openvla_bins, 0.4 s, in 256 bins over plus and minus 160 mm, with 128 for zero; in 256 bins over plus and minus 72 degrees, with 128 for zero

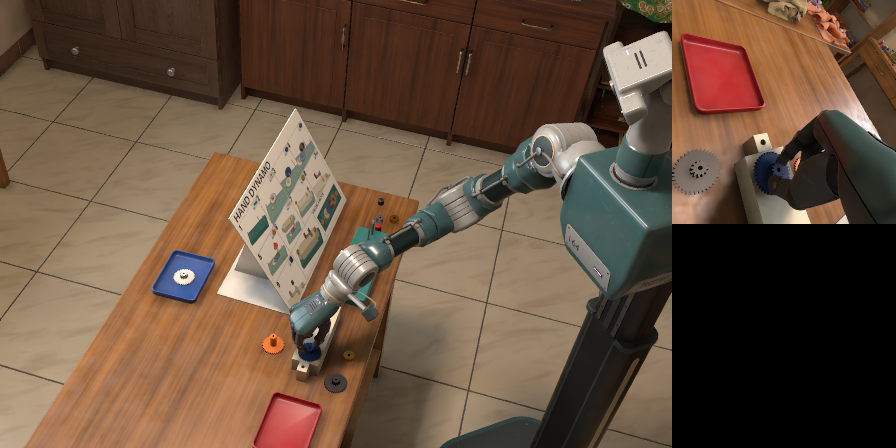R -58 265 1753, -7 70 71, -89 29 -37, 4, tips 15 33 125, 16 59 126, 7 44 66, -10 42 58, -21 41 53. Base. Camera 1481, 6 -71 -70

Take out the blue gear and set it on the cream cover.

128 127 126 128 128 128 29 128 123 128 127 134 128 128 128 127 128 128 127 128 128 128 128 128 128
